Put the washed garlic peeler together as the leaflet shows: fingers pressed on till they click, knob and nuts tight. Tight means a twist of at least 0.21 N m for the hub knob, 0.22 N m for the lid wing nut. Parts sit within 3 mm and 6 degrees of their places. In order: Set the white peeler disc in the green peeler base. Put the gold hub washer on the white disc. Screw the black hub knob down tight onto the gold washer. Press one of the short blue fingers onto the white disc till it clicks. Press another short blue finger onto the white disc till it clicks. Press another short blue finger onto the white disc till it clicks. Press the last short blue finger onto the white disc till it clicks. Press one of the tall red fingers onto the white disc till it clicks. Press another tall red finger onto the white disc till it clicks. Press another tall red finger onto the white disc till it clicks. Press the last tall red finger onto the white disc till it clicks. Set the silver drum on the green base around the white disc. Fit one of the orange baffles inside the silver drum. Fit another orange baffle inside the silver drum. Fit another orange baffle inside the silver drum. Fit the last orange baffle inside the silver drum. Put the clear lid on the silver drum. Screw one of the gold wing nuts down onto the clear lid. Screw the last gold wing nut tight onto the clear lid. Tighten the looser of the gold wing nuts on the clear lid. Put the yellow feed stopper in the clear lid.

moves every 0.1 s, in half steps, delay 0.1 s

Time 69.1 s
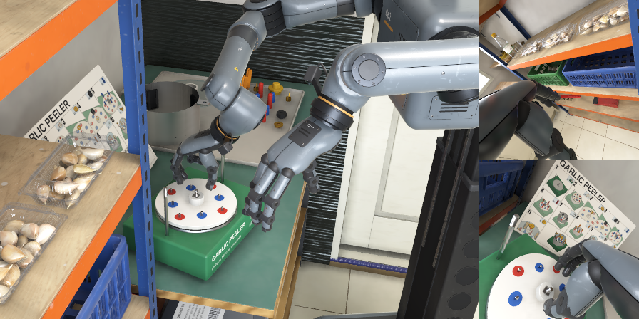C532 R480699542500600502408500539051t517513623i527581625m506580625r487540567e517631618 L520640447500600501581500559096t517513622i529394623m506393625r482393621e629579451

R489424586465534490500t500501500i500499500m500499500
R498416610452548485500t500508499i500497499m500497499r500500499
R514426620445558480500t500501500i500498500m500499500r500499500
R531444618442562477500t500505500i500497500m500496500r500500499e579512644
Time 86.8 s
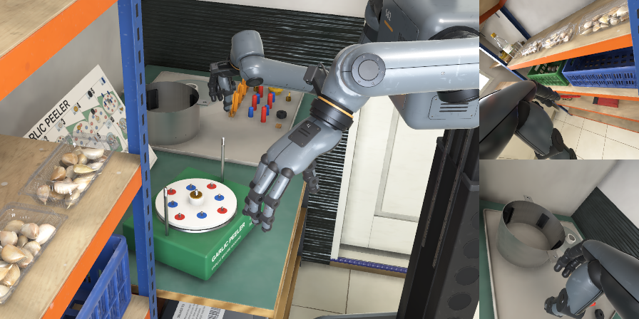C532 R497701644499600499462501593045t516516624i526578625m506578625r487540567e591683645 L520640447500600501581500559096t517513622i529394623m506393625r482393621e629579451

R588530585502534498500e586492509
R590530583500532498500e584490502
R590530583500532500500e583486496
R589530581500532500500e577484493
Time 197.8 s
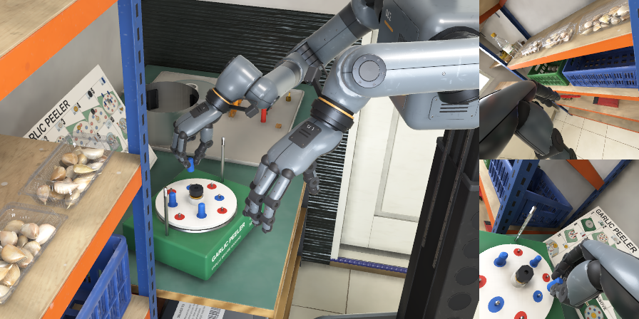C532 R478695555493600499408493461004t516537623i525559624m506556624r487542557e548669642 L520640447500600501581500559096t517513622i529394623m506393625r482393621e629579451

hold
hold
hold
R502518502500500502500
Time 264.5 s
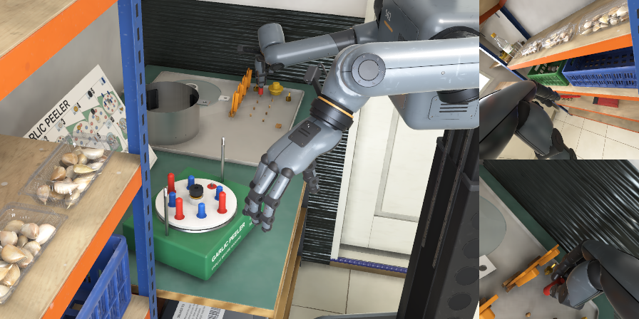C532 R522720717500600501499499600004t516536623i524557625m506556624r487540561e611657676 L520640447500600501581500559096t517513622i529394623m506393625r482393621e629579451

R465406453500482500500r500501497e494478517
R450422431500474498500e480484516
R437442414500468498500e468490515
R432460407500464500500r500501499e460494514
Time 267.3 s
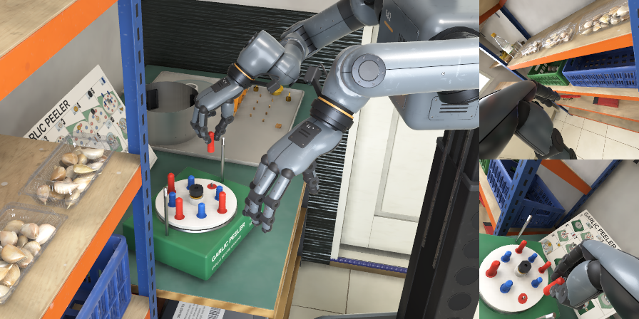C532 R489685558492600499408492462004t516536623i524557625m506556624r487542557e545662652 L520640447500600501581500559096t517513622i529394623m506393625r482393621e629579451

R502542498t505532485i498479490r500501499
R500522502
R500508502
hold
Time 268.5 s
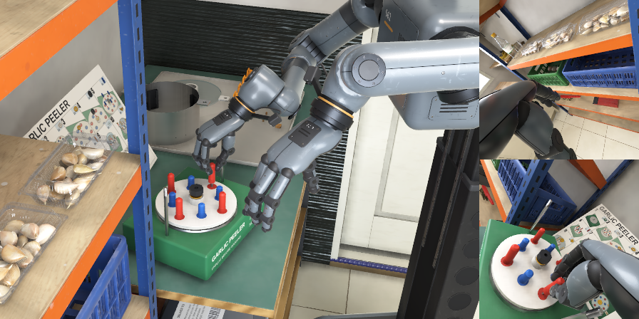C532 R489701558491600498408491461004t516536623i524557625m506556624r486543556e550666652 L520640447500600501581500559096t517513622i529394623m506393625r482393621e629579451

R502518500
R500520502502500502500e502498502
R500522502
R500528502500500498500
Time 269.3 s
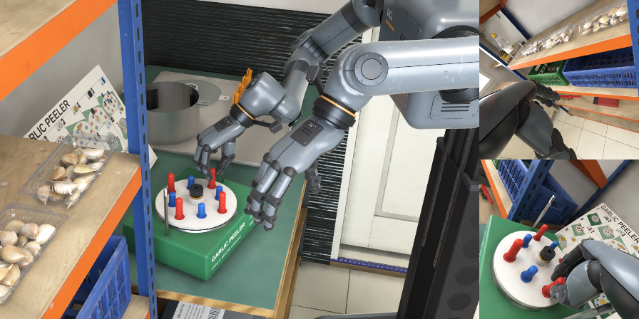C532 R490704558489599498409489461004t516536623i524557625m506556624r486543556e551666652 L521640447499600500581500559096t517513622i529394623m506393625r482393621e628579451

R500502502
R500494502
R500494500
R500494500
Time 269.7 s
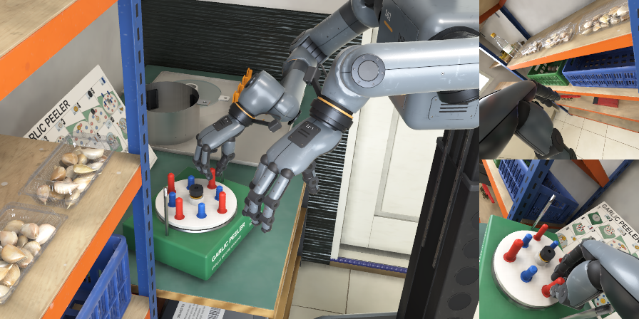C532 R490704558491600498409491461004t516536623i524557625m506556624r486543556e551666652 L520640447500600501581500559096t517513622i529394623m506393625r482393621e629579451

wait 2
R500494502t504525489i499485494m500487494 L500500502
Rt501509497i500495498m500496498
Rt500499500i500501500m500501500
Rt500499500i500501500
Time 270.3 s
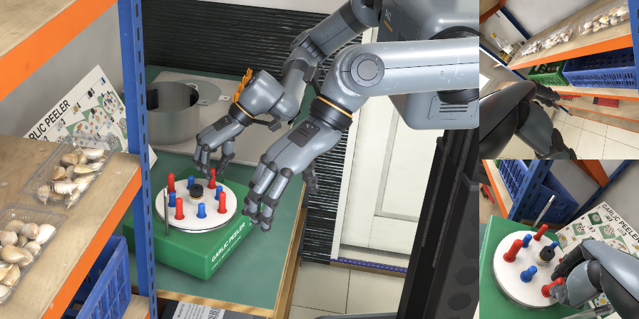C532 R489703558491600498409491461006t516535623i524558625m506556625r486543556e551666652 L520640447500600501581500559096t517513622i529394623m506393625r482393621e628579451

Rt500499500i500501500m500502500
Rt500499500i500502500m500502500
Rt500495499i501506499m500506499r500499502
R500500498t500490500i501512499m500511500r500499505 L502500498
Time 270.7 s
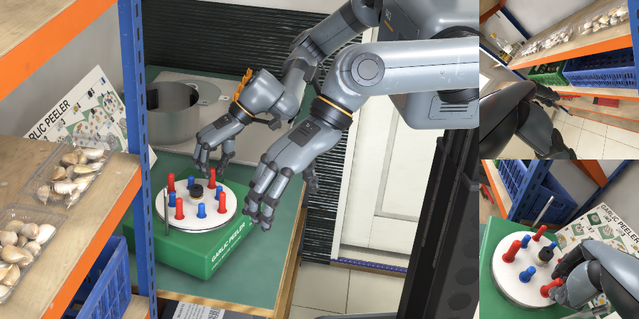C532 R489703558490600498409490461011t516532623i525561625m506559625r486543556e551666652 L520640447500600501581500559096t517513622i529394623m506393625r482393621e628579451

Rt500490500m500511500r500499505
Ri501505500r500499505
Rr500499505
Rr500499504
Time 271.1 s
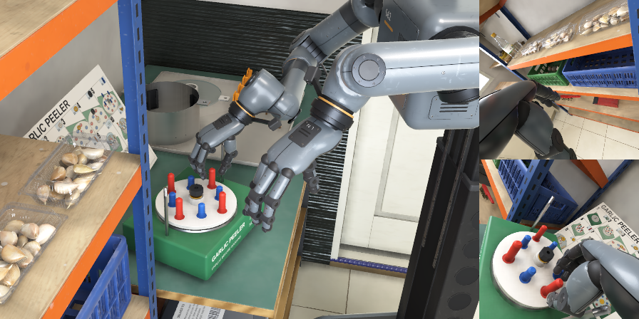C532 R489703558490600498409491461032t516522623i526572625m506571624r487541563e551666652 L520640447500600501581500559096t517513622i529394623m506393625r482393621e629579451

Rr500499503
hold
R500494500
R500474500 L500500500
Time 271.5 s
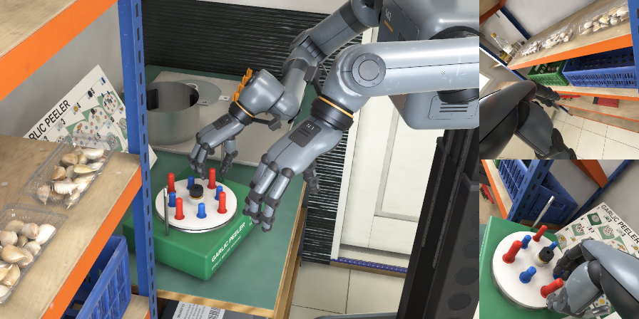C532 R489702558491600498409491461033t516522623i526571625m506571624r487540566e551666652 L520640447500600501581500559096t517513622i529394623m506393625r482393621e629579451

R500448500
R500418500
R498402508502498498500e467470503
R486416536503484495500e474452533
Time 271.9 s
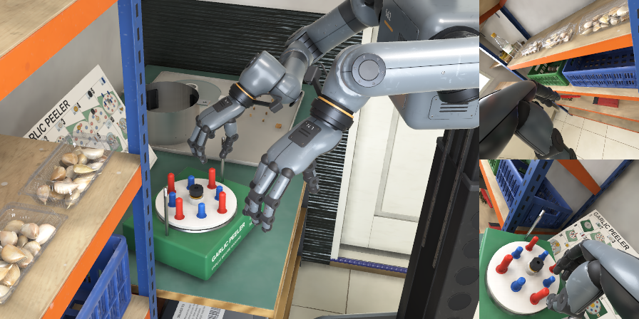C532 R489689558491600498409490461033t516522623i526571625m506571624r487540566e548664652 L520640447500600501581500559096t517513622i529394623m506393625r482393621e629579451

R469442567507466489500e492438562
R459474591509454486500
R454498605509450486500
R452512606511450486500
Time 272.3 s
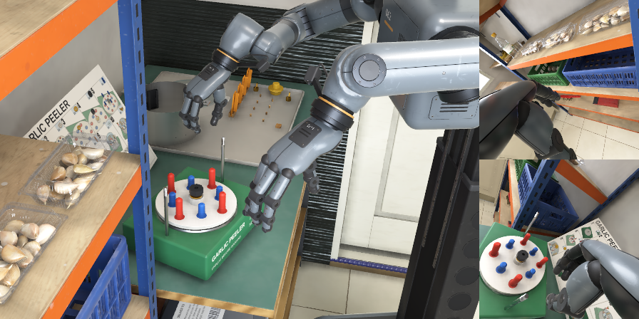C532 R483679574498600503422500437033t516522623i526571625m506571624r487540566e545651663 L520640447500600501581500559096t517513622i529394623m506393625r482393621e629579451

R450518604513450487500
R453524600515450489500
R455528601514450491500
R455530601516450491500
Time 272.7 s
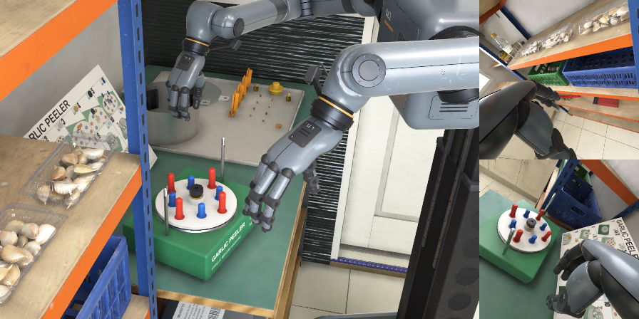C532 R473683597504599513452514413033t516522623i526571625m506571624r487540566e547639672 L520640447500600501581500559096t517513622i529394623m506393625r482393621e629579451

R455532601518450492500
R458536599517450496500
R458538597519450498500
R461538594519452498500
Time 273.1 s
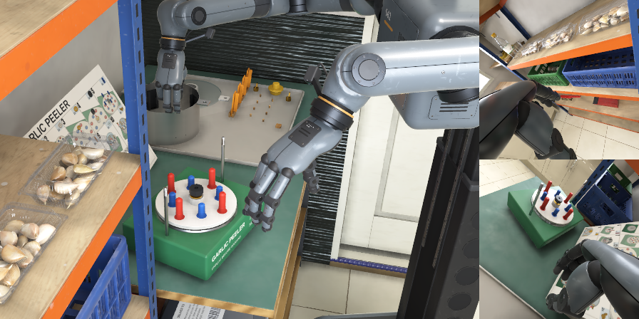C532 R463690620501596527488527404033t516522623i526571625m506571624r487540566e542636669 L520640447500600500581500559096t517513622i529394623m506393625r482393621e629579451

R464536588517456498500
R474538560513468499500
R487536532508482502500
R495524511
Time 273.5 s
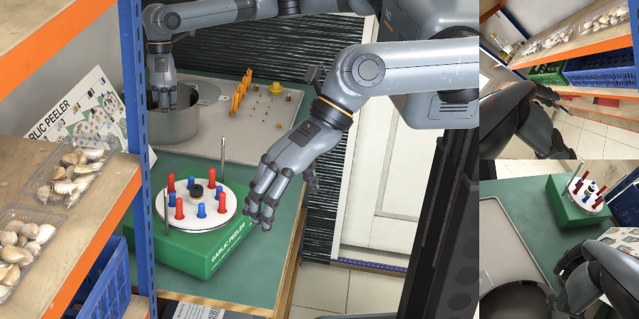C532 R456700636494593536516537408033t516522623i526571625m506571624r487540566e536636663 L520640447500600501581500559096t517513622i529394623m506393625r482393621e629579451

R500508502
hold
hold
R500502500
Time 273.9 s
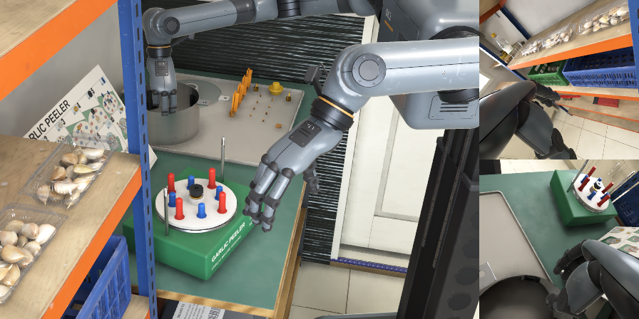C532 R456701637493593537516537409033t516522623i526571625m506571624r487540566e536637663 L520640447500600501581500559096t517513622i529394623m506393625r482393621e629579451

hold
hold
hold
R502522498
R503544497500502498500
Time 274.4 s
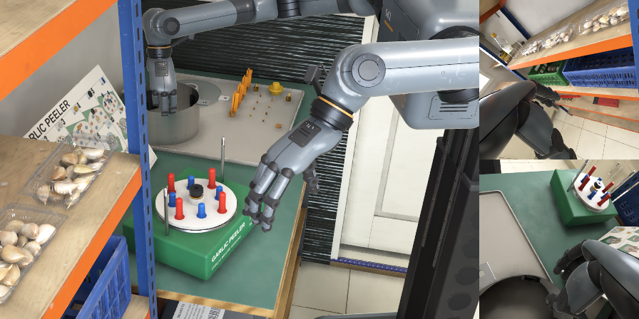C532 R456701637493593537516537409033t516522623i526571625m506571624r487540566e536638662 L520640447500600501581500559096t517513622i529394623m506393625r482393621e629579451

R502558498
R500560500
R500556500
R500546500
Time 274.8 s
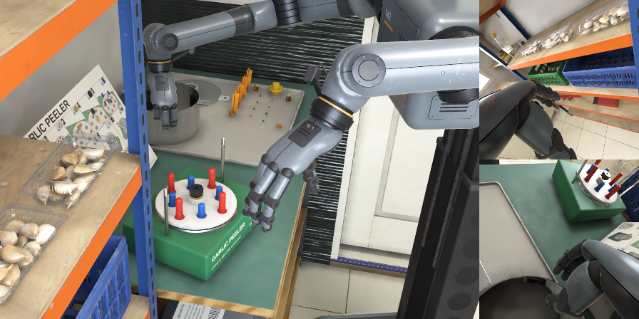C532 R456714636495593537516537409033t516522623i526571625m506571624r487540566e535642658 L520640447500600501581500559096t517513622i529394623m506393625r482393621e629579451

R502526500
hold
hold
R500500500t501502500i500497500m500498500
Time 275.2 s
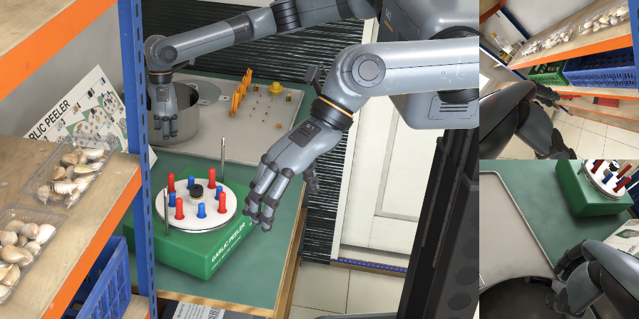C532 R456719636494593537516537409033t516522623i526571625m506571624r487540566e535644657 L520640447500600501581500559096t517513622i529394623m506393625r482393621e629579451

Rt501504500i500495500m500495500
hold
Rt500503500i500495500m500495500
Rt500503500i500495500m500495500
Ri500495500m500495500
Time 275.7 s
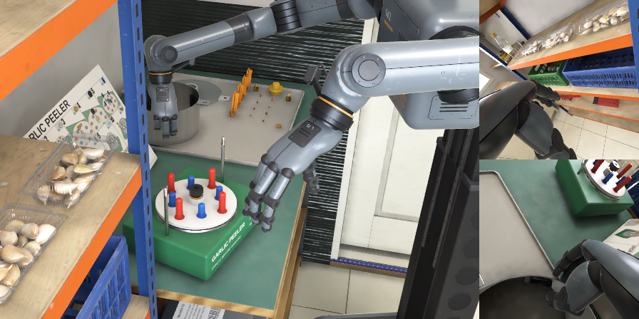C532 R456719636494593537516537409024t517526623i525566625m506566624r487540566e535644657 L520640447500600501581500559096t517513622i529394623m506393625r482393621e629579451

Rt500503500i500495500m500495500
Rt500503500i500495500m500495500
Rt500503500i500495500m500495500
Rt500503500i499495500m500495500
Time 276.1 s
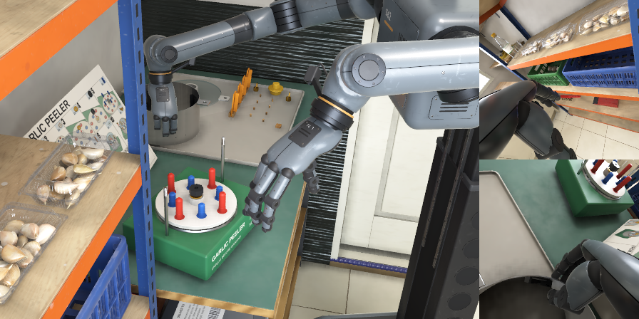C532 R456719636494593537516537409014t517529623i525560625m506559625r487540566e535644657 L520640447500600501581500559096t517513622i529394623m506393625r482393621e629579451

Rt500504500i499494500m500495500
Ri500495500m500499500
Rt500504500i500498499m500500499
Rt500504500
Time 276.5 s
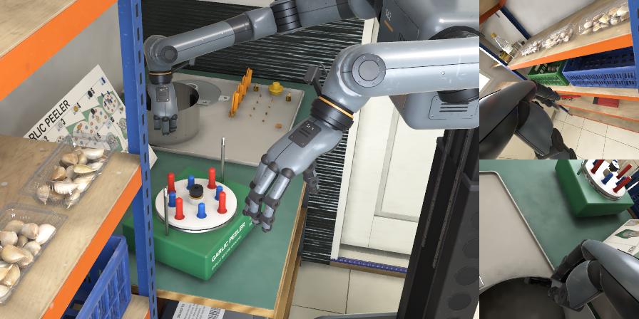C532 R456719636494593537516537409005t517533623i524554625m506555625r487540566e535644657 L520640447500600501581500559096t517513622i529394623m506393625r482393621e629579451

hold
Rt501510497i499491498m500494498r500500499
Rt502522491i499484494m500487494r500500497
Rt504530484i498479490m500483490
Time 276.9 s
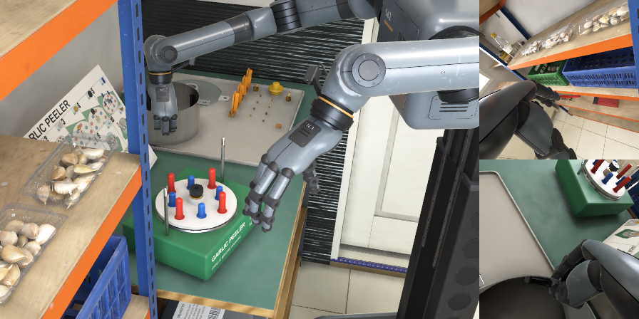C532 R456719636494593537516537409001t517537623i524554625m506556624r487540566e535644657 L520640447500600501581500559096t517513622i529394623m506393625r482393621e629579451

R500494500t504529485m500484491r500500497
R500472500t504528486r500500497
R499442494504504501500r500500497
R498414471504516501500r500500497
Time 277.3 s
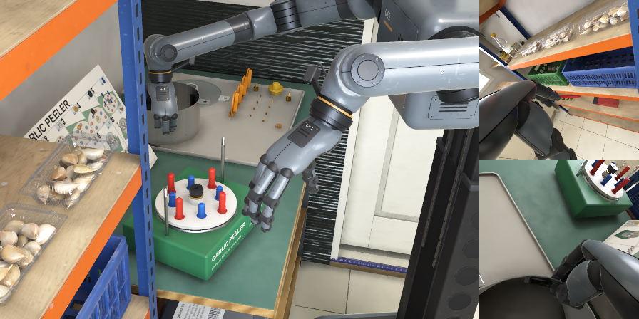C532 R456718636495593535516536408000t517539622i524552625m506554624r487540562e535643658 L520640447500600501581500559096t517513622i529394623m506393625r482393621e629579451

R500394445504528501500
R499390430506538501500r500501497e493466511
R498396426506542501500e487466503
R498404424504542499500
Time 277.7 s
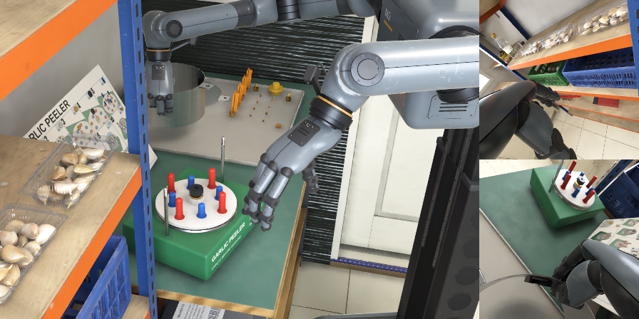C532 R456697626501593536498536407000t517539622i524552625m506554624r487540559e535637661 L520640447500600501581500559096t517513622i529394623m506393625r482393621e629579451

R499406422502546498500r500501499
R500420410504552501500
R498436399504558499500
R500446389502562498500
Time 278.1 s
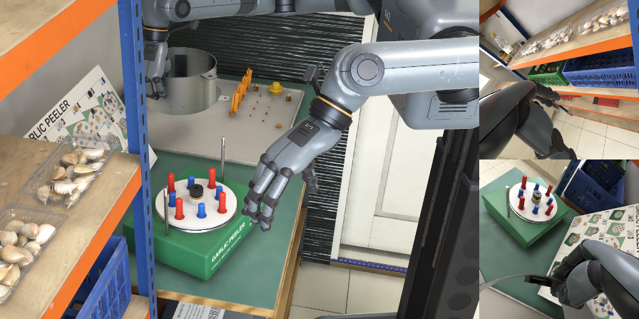C532 R456678609513593533465536413000t517539622i524552625m506554624r487542557e531633659 L520640447500600500581500559096t517513622i529394623m506393625r482393621e629579451

R498450387504564499500
R498456387504566499500
R500460389502566498500
R500472387503568497500
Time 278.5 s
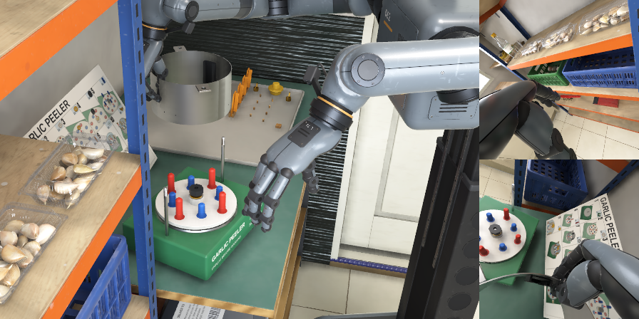C532 R455668584527593523429536440000t517539622i524552625m506554624r487542557e524632647 L520640447500600500581500559096t517513622i529394623m506393625r482393621e629579451

R501482385503568497500e469484409
R501494385500568498500
R501500392500564498500
R502504416501548496500
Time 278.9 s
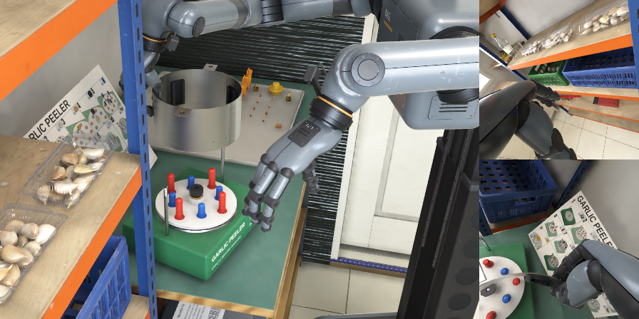C532 R455665558535594506408535483000t517539622i524552625m506554624r487542557e518630629 L520640447500600500581500559096t517513622i529394623m506393625r482393621e629579451

R501504447501532496500
R501504476501518496500
R502500498 L501498506
L501498504
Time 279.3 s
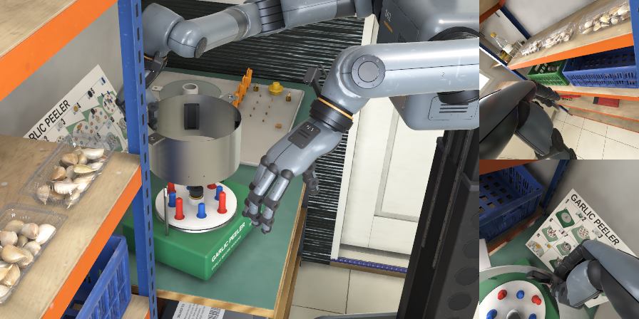C532 R455667544535594497407535509000t518538622i524553625m506552623r487542557e517630615 L520640447500600501581500559096t517513622i529394623m506393625r482393621e629579451

R501496504 L502498502
R502496498 L502498498
R503496497497500493500
hold
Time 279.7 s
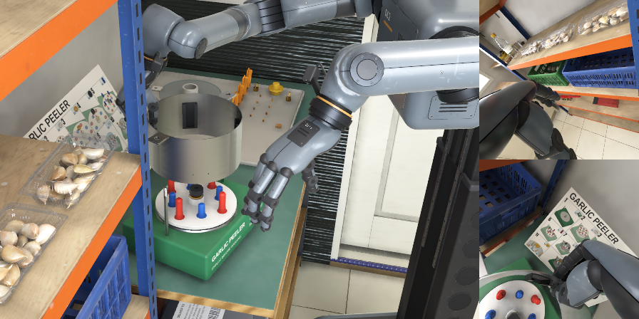C532 R455667545535594497407535508000t517538622i524553625m506553623r487542557e517630616 L520640447500600501581500559096t517513622i529394623m506393625r482393621e628579451

hold
hold
hold
R502494502499500494500
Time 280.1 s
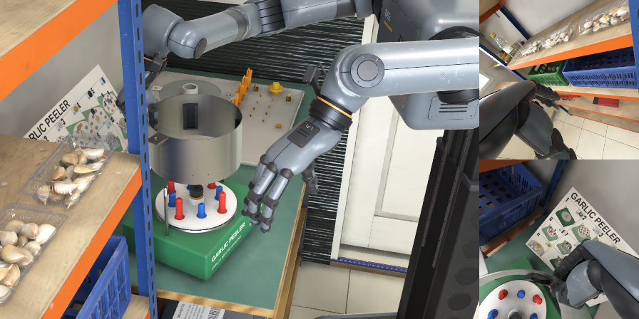C532 R456667545536593496407536508000t517538622i524553625m506553623r487542557e517630616 L520640447500600501581500559096t517513622i529394623m506393625r482393621e628579451

R503492503
hold
hold
hold
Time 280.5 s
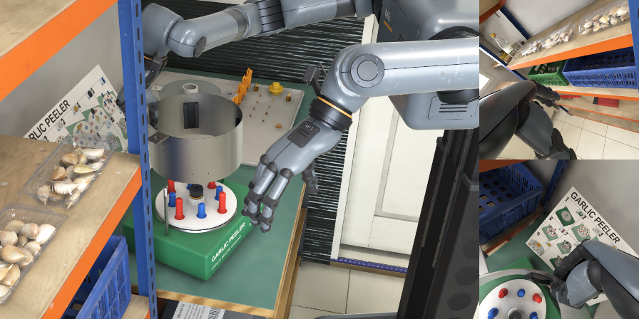C532 R456667545537593497407537508000t517538622i524553625m506552623r487542557e517630616 L520640447500600501581500559096t517513622i529394623m506393625r482393621e629579451

R500520500499490496500
R498544500498482498500
R500560500498484498500 L502500500
R500564500499488496500
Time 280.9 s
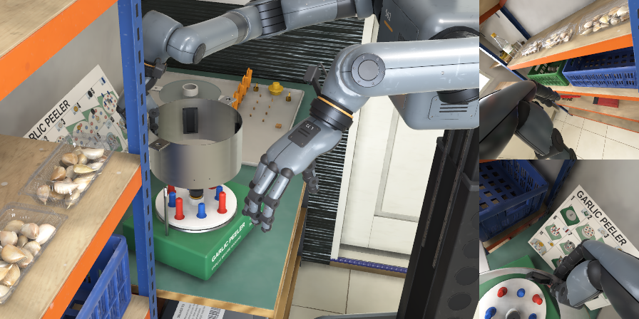C532 R456672545536593499407536502000t517538622i524553625m506552623r487542557e518632616 L520640447500600501581500559096t517513622i529394623m506393625r482393621e629579451

R502566500499494496500e510522500
R502562500e510520500
R502550500e509518498
R502538500e507514495
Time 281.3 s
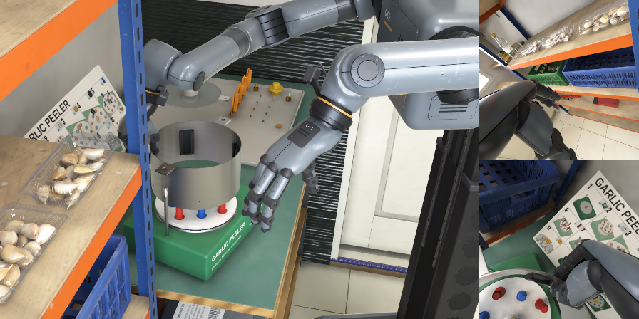C532 R455687545536593501407536497000t517538622i524553625m506553623r487542557e520638616 L520640447500600501581500559096t517513622i529394623m506393625r482393621e629579451

R502520502e505506497
R502506500e505500497
Re501496496
hold
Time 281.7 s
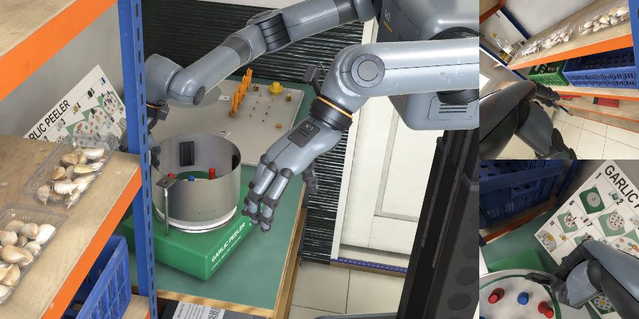C532 R455694545536593501407536497000t517538622i524553625m506553623r487542557e520640616 L520640447500600501581500559096t517513622i529394623m506393625r482393621e629579451

hold
Ri498479489m500487492r500501500
R500496502
R500498502
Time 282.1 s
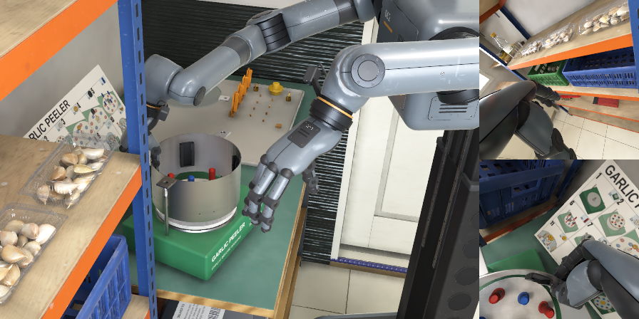C532 R455694545536593501407536497000t517538622i524552625m506553623r486543557e520640616 L520640447500600501581500559096t517513622i529394623m506393625r482393621e629579451

R502500500
R502502500
R502502500
R502502500
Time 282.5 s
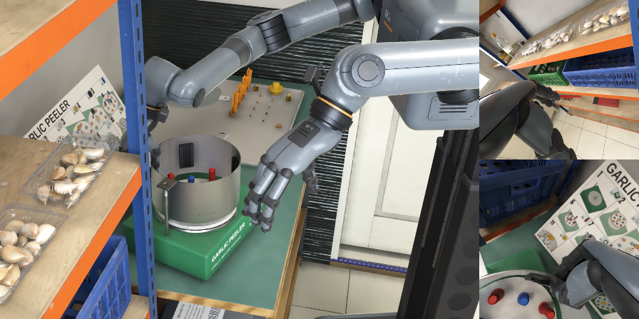C532 R455695545536593501407536497000t517538622i524552625m506553623r486543557e521641615 L520640447500600501581500559096t517513622i529394623m506393625r482393621e629579451

R502504500
R500508500
R500508500501500496500
R502504500
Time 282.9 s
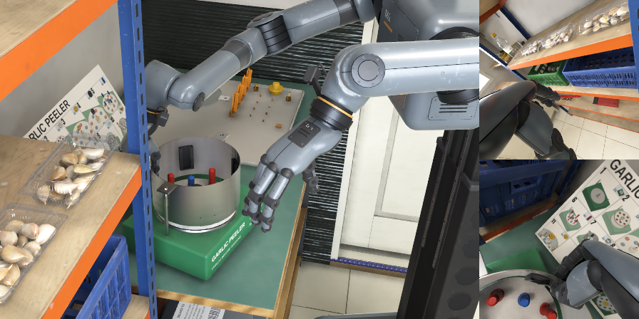C532 R455697545536593501407536497000t517538622i524552625m506552623r486543557e521641615 L520640447500600501581500559096t517513622i529394623m506393625r482393621e629579451

hold
hold
hold
R500496502494502499500
R500496502491504502500
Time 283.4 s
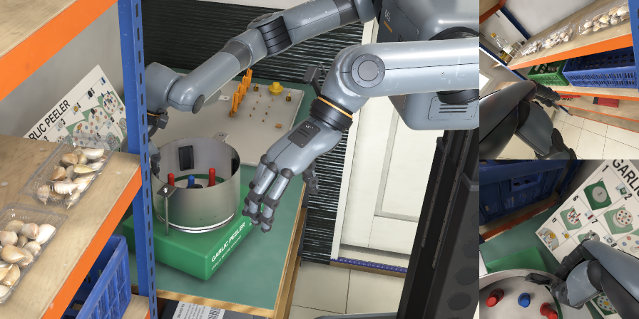C532 R455698545537593501407537497000t517538622i524552625m506552623r486543557e521641614 L520640447500600501581500559096t517513622i529394623m506393625r482393621e629579451

R502498502494504501500
R503498503496504499500m500488494
hold
R504496501500502498500
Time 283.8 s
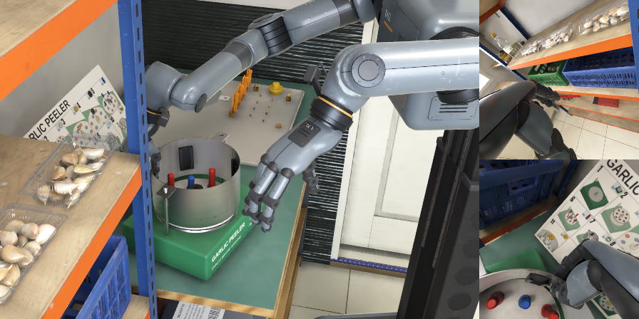C532 R455698545534594497406534498000t517538622i524552624m506552623r486543557e522643617 L520640447500600501581500559096t517513622i529394623m506393625r482393621e629579451

hold
R500496500
R500496500498498498500
hold
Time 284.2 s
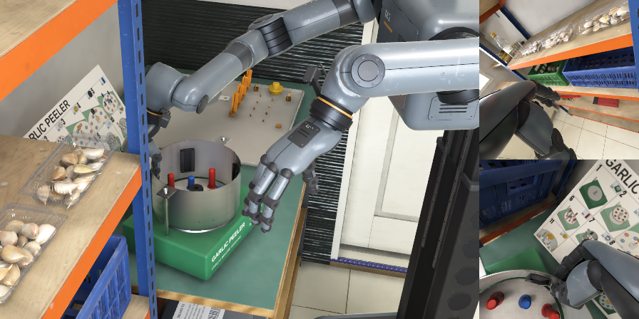C532 R455699545534594497406534499000t517538622i524552624m506552623r486543557e522643617 L520640447500600501581500559096t517513622i529394623m506393625r482393621e629579451

R502494500499500496500
hold
hold
R502500502501502494500
